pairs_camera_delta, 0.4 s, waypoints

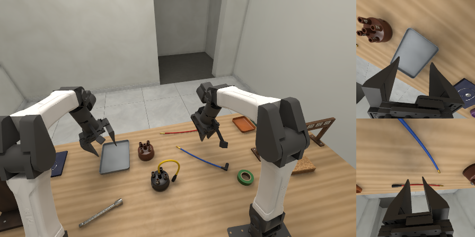R 119 86 757, -18 56 81, -87 29 -40, 31. L -292 124 700, 22 73 65, -82 50 -29, 75. Camera 654, 0 -76 -65

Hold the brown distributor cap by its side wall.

R: position x=-78 y=+18 z=+24 rotation rx=+12.3 ry=-17.8 rz=-6.3 | L: position x=+69 y=-14 z=+21 rotation rx=-8.3 ry=-9.2 rz=-24.1
